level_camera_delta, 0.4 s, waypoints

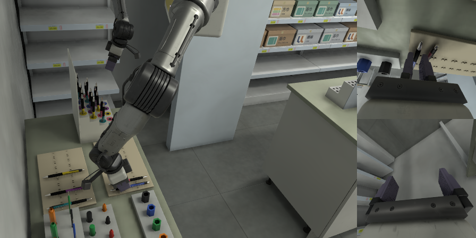R -230 728 1389, -31 95 0, -1 0 -100, 94. L -84 840 744, 32 94 13, -38 0 92, 17. Base. Camera 871, 7 59 80, 99 -12 0

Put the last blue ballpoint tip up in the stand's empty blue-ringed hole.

R500500500 L500504499500500500483 B500500500
